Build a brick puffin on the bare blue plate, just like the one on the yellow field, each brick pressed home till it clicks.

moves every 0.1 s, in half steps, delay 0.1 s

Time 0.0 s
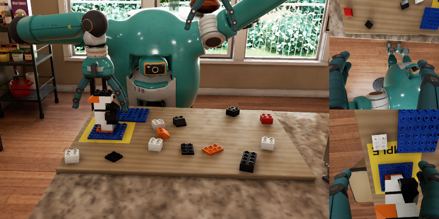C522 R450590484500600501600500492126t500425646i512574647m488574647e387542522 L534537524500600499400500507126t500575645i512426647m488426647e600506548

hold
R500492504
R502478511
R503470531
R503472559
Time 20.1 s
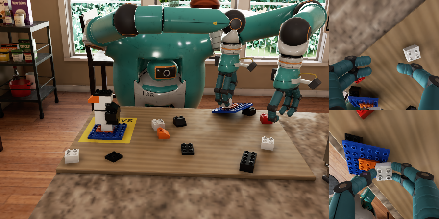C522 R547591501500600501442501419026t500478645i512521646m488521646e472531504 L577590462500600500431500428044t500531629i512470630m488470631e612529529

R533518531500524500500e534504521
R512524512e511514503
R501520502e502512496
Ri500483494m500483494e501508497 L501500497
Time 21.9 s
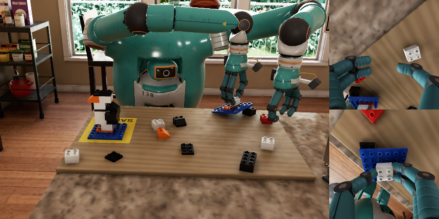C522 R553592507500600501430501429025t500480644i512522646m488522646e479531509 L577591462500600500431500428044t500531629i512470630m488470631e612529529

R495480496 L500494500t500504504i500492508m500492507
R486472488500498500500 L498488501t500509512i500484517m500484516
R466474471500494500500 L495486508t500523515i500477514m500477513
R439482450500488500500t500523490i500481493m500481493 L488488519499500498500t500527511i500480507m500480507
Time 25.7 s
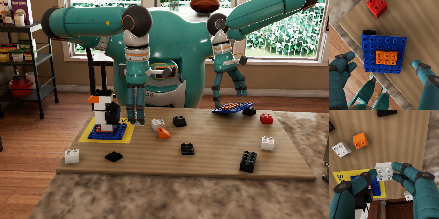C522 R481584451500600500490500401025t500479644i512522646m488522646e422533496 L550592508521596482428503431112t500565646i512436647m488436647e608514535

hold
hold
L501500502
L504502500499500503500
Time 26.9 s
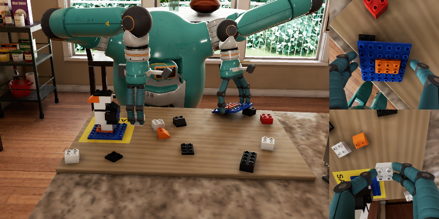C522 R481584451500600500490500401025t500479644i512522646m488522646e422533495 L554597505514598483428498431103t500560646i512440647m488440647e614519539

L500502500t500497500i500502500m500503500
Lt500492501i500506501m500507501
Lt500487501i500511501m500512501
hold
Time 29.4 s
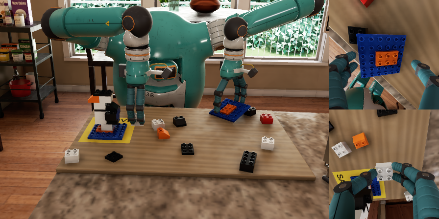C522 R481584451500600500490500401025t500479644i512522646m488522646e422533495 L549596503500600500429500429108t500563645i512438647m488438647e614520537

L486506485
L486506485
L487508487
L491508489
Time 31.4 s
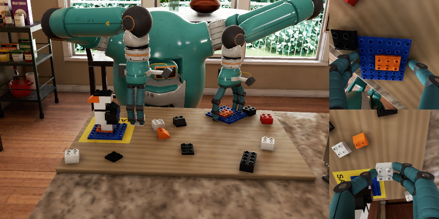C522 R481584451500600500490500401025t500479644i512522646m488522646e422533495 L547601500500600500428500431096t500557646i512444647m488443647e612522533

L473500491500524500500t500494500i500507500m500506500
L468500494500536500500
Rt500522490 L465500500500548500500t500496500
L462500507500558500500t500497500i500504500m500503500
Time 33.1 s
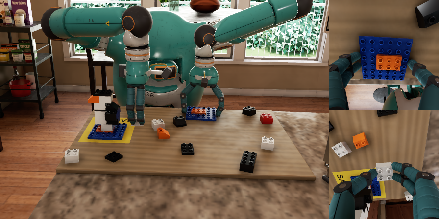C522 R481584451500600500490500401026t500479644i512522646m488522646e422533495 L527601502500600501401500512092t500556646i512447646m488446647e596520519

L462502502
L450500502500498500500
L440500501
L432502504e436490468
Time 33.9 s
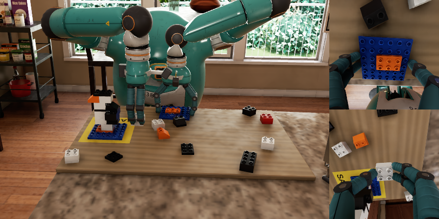C522 R481585451500600500490500401026t500479644i512522646m488522646e422533495 L504601504500600501401500511092t500556646i512447646m488446647e575517508

L426502494500496500500
L429502491
L434502491
L444500492
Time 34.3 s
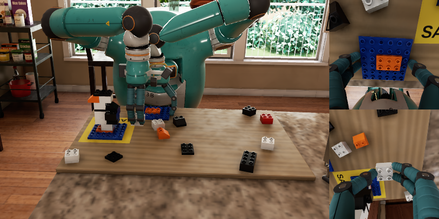C522 R481584451500600500490500401026t500479644i512522646m488522646e422533495 L488601503501600500400501508092t500556646i512447646m488446647e559519504

L456500494
L468502494e471502499
L482502494e482498501
L492500498i500501500
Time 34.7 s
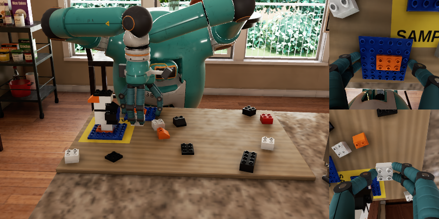C522 R481585451500600500490500401026t500479644i512522646m488522646e422534495 L477602502501600500400500508093t500556646i512447646m488445647e549520503

Li500501500m500501500
Lt500501500i500499500m500499500
Lt500502500i500498500m500498500
Lt500504500i500496500m500496500
Lt500505500i500494500m500495500
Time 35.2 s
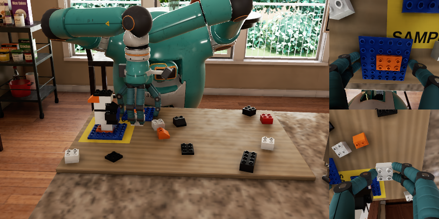C522 R481584451500600500490500401026t500479644i512522646m488522646e422534495 L477601501500600500400500508095t500557646i512445646m488445647e548520503

Lt500505500i500493500m500495500
Lm500496500
hold
hold
hold
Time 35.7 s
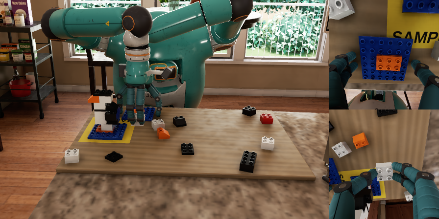C522 R481584451500600500490500401026t500479644i512522646m488522646e422534495 L477601501500600500400500508108t500563646i512438646m488439647e548520503

L499498498
L499496498
L500490500
L501484502
L500478500
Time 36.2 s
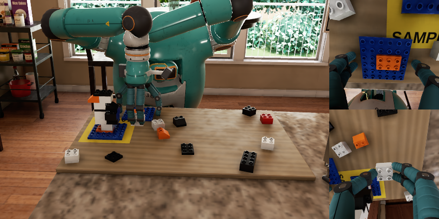C522 R481584451500600500490500401026t500479644i512522646m488522646e422534495 L477600501500600500400500508108t500563646i512438646m488439647e549519503

L500476500
L500484500
hold
hold
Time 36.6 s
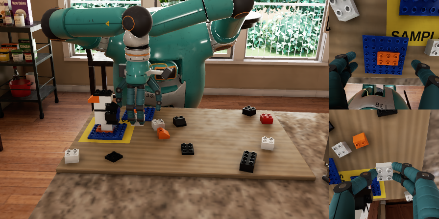C522 R481584451500600500490500401026t500479644i512522646m488522646e422534495 L477596501500600500400500508108t500563646i512438646m488439647e549517504

L507490500t500495499i500505500m500502499
R501498502 L522480501500498500500t500487499i500513500m500510499
R501490509 L549484503500492500500t500489500m500511500
R499484522 L578494504500484500500t500492500i500513500m500512500
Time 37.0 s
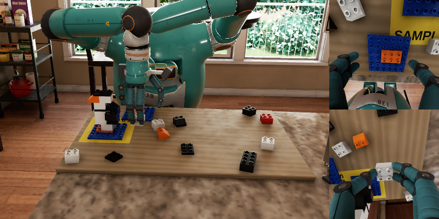C522 R481584452500600500490500401026t500479644i512522646m488522646e422533495 L482593502500600500400500506088t500553645i512448646m488447647e555516505

R497492549 L597500506500478500500t500496500i500513494m500512496e592486521
R494506579498500501500 L605502507500474500500t500496500i500513490m500512493e599488529
R492514598 L607502507500470500500t500494499i500513485m500513485e602492536
R492520606 L610506508502468499500t500492495i500509490m500512488e600500542
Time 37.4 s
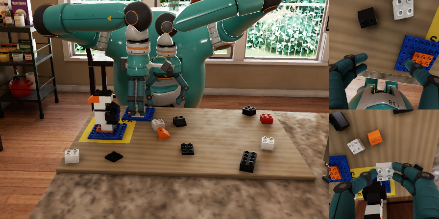C522 R480583464499600499490499401026t500479644i512522646m488522646e416531497 L501593502499600500401499490069t500549645i512464639m488461641e571513509

R493520607500500500500 L609504506501468497500t500491491i500503494m500504493e600502549
R493522607498500501500 L609504506501466497500t500490488i500502498m500503497e597508556
R493520605 L609502506500466500500t500489492i500500499m500500498e596514566
R494520597500498500500 L607504507500466500500t500491500i500505498m500506497e590516572
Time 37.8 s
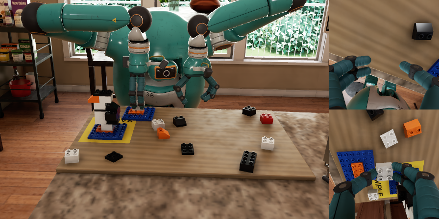C522 R478588490499600497490497401025t500479644i512522646m488522646e406530501 L528594503499600500407499462047t500534633i512470630m488470631e598515523

R493520581 L607504507501468497500t500502501i500501500m500501500e583520576
R495524561501500502500 L607504507501468497500t500501496e577528580
R498526532 L604506505502472499500t500500494i500498501e569530582
R501522509 L596506505500478500500t500498498i500502500m500502500
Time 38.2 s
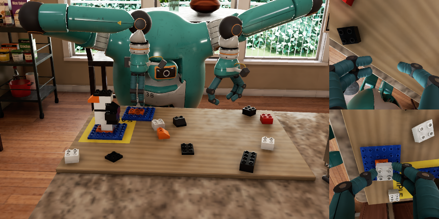C522 R477593503498600497490497401025t500479644i512522646m488522646e404530502 L548595504499600500417499444044t500532632i512472630m488471630e612519536

R500516500 L579508503499484498500t500494499i500506498m500506498
L560510503501488497500t500499499i500499500m500499500
L539514502501492497500
L522516501500496500500
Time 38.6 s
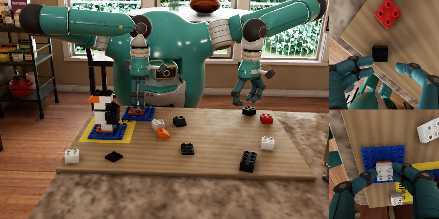C522 R477595504498600497490497401025t500479644i512522646m488522646e405531501 L565597505500600500425500434040t500530629i512472630m488472630e623526552

R500500500 L507512500500498500500t500501500
hold
hold
hold
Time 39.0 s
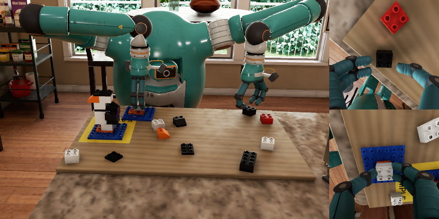C522 R477595504498600497490497401025t500479644i512522646m488522646e405531501 L566599505500600500425500433043t500530629i512471630m488471630e623527552

R498504501
R497508499502498499500
hold
R499504498
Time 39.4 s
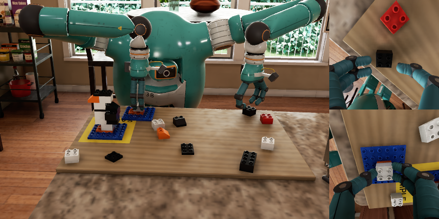C522 R477596504498600498491498400025t500479644i512522646m488522646e404532501 L566599505500600500425500433043t500530629i512471630m488471630e623527552

R500504500
R500506500
R500512500i500480493m500482495
R500516500
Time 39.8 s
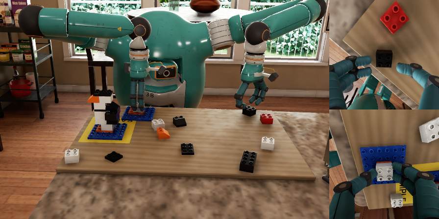C522 R477597504499600498491498400025t500480644i512522646m488522646e404532501 L566599505500600500425500433043t500530629i512471630m488471630e623527552

R500520500
R500520500
R500520500
Rt500523491m500480493
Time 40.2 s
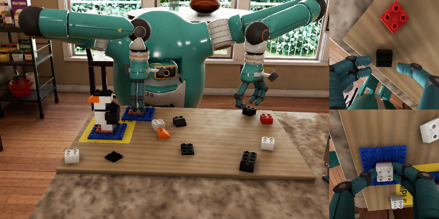C522 R477598504499600497491497400025t500480644i512522646m488522646e404533501 L566599505500600500425500433043t500530629i512471630m488471630e623527552

hold
Rt500524490i500479493m500479492
Rt500518493i500484495m500484495 L501502497
R500514500t500506498i500494499m500494499 L502512496500498500500
R500510500t500499500i500501500m500501500 L503522493500496500500t500495500i500504500m500504500
R500506500t500498500i500502500m500502500 L504522495t500489500i500511500m500511500
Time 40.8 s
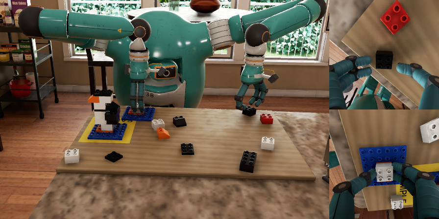C522 R477598503499600497491497400027t500479644i512522646m488522646e404533501 L566601505500600500426500433043t500530629i512471630m488471630e623527552

R500502500t500497500i500503500m500503500 L501516497t500496499i500503500m500503500
R500498500 L500510500t500499500i500502500m500502500
R500494500 Lt500501499i500502499m500502499
R500486500i500501500m500502500 Lt500494497i500508497m500508497
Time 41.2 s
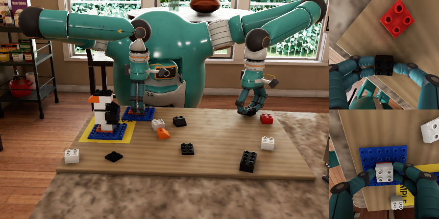C522 R477598504499600498491498400033t500475644i512525646m488525647e404533501 L567604504500600500426500432031t500525629i512477630m488477630e623528551

R500478500t500498501i500501500 L500502500t500488494i500513495m500513495
R500472500i500501500 Lt500487494i500512495m500512495
R500470500t500497501 Lt500486494i500512496m500512496
R500480500
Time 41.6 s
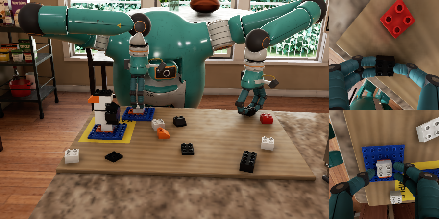C522 R477592503499600498491498400036t500473645i512526646m488527647e404530502 L567604504500600500427500432026t500523628i512480629m488480629e623528551

hold
Lt500487494
Lt500488494i500510496m500510496
R501500497500502500500t500497500i500503500m500503500 L497498499t500489495
R502490492500504500500 L488488500500498500500i500509496m500509496
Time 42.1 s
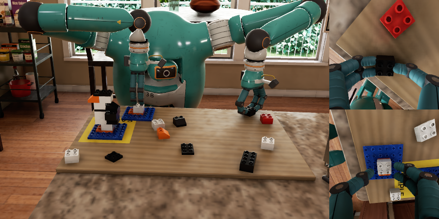C522 R477591503499600498491498400038t500472645i512527646m488527647e404530502 L567604504500600500427500432026t500523629i512480630m488480630e623528551

R502480480500510500500m500502500 L474478499500496500500t500490496i500509497m500509497
R506482452500528500500e505488501 L444476497500490500500i500508497
R510490424501546497500e517494497 L413478495500484500500
R512496408501558497500 L391482494502476499500m500508497e433454412
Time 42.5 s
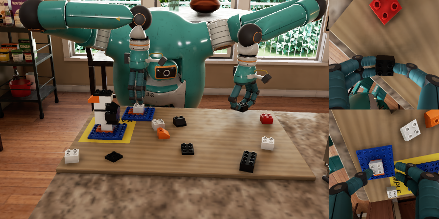C522 R478588496498600498476498403043t500469645i512529646m488529647e405528502 L558600504500600500430500428026t500523629i512480630m488480630e621525546

R513498406501566497500 L384484493502472499500t500491496
R512496408499572498500 L382482495500468500500
R511498411499572498500 L380484496500466500500
R511500411499570498500 L382484495500464500500e394464433
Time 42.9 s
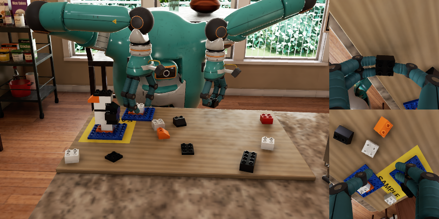C522 R481587476499600500432499427043t500469645i512529646m488529647e410529500 L532596503500600500447500415026t500523629i512480630m488480630e603516527

R511502411499564498500 L382484495500464500500e391462447
R511504421497552499500 L382484495498466501500
R510508435497540499500 L380484496499468503500
R506516456499524498500 L385486495501470502500
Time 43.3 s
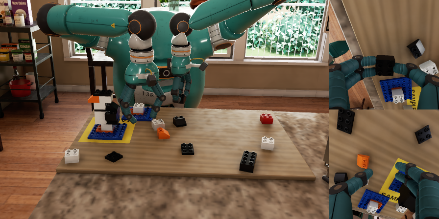C522 R483588458500600500407500463043t500469645i512529646m488529647e419531497 L506593503501600500471500404026t500523629i512480630m488480630e579509515

R504516476499512498500 L389486495500474500500
R501510490498506501500 L404492495500482500500e407492489
R499504498498502501500 L423498497501488502500
L458512497499492503500
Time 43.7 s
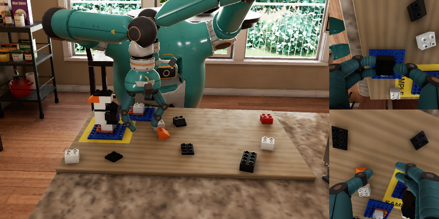C522 R483591453500600500404500472043t500469645i512529646m488529647e423533495 L484590502501600500487501401026t500523629i512480630m488480630e556507510

L486522499
L499518498
hold
hold
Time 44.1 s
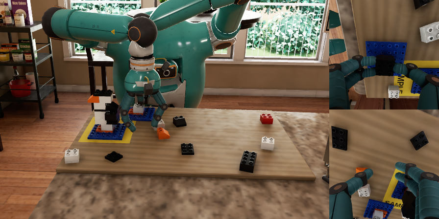C522 R483591453500600500404500471043t500469645i512529646m488529647e423533496 L480593502500600500490500401026t500523629i512480630m488480630e550508509

hold
L503504498499498503500
L504510495498496504500
L502510496
L501506497
